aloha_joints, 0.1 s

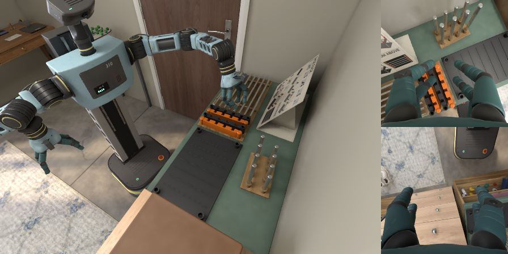R joints 134 96 -109 135 -74 111 133, 300 -340 255, 0 0 -100, 0 100 0, 112, tips 19 -66 131, 19 66 131, -19 66 131, -19 -66 131. L joints 96 45 -82 72 83 -77 105, 656 283 268, 45 -9 -89, -20 -98 0, 34, tips 19 25 131, 19 -25 131, -19 -25 131, -19 25 131. Torso joints 619. Base. Camera 954 -285 835, -48 45 -75, 74 66 -7
[1.679, 0.783, -1.427, 1.248, 1.445, -1.350, 1.839, 0.30, 0.019, 0.025, 0.131, 0.019, -0.025, 0.131, -0.019, -0.025, 0.131, -0.019, 0.025, 0.131, 2.345, 1.671, -1.894, 2.355, -1.294, 1.936, 2.318, 1.00, 0.019, -0.066, 0.131, 0.019, 0.066, 0.131, -0.019, 0.066, 0.131, -0.019, -0.066, 0.131, 0.619, 0.000, 0.000, 0.000]

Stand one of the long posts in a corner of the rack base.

[1.678, 0.782, -1.427, 1.247, 1.445, -1.349, 1.839, 0.30, 0.019, 0.025, 0.131, 0.019, -0.025, 0.130, -0.019, -0.025, 0.130, -0.019, 0.025, 0.130, 2.345, 1.670, -1.895, 2.354, -1.294, 1.935, 2.318, 1.00, 0.019, -0.066, 0.131, 0.019, 0.066, 0.131, -0.019, 0.066, 0.131, -0.019, -0.066, 0.131, 0.619, 0.043, -0.027, 0.030]
